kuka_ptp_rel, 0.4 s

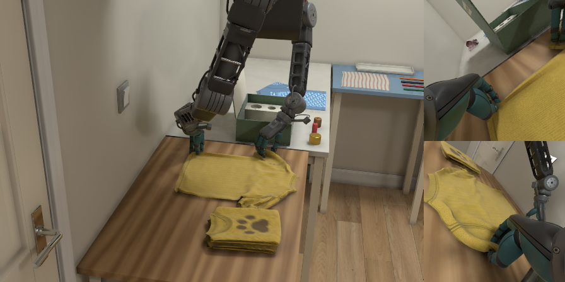R joints -35 45 -62 90 -97 -32 108, -8 -180 15, 10 0 -99, 75 66 7, 20, tips 15 32 123, 21 68 125, 4 67 125, -13 65 122. L joints 18 3 -75 59 49 -35 -48, 263 -130 15, 0 4 -100, 5 100 3, 0, tips 16 -49 120, 24 -57 125, 3 -55 124, -12 -52 122. Torso joints 633. Base. Camera -72 1683 965, 14 -89 -44, -99 -16 2

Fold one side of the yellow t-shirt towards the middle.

R: PTP_REL {A1 0.01, A2 -0.03, A3 -0.06, A4 -0.04, A5 -0.04, A6 -0.06, A7 0.03}
R: GRIP(0.0)
R: SET_thumb({thumb_x 0.8, thumb_y 6.2, thumb_z -1.1})
R: SET_index({index_x 0.2, index_y -4.4, index_z -0.8})
R: SET_middle({middle_x 0.0, middle_y -3.5, middle_z -0.5})
R: SET_ring({ring_x 0.0, ring_y -3.4, ring_z 0.0})
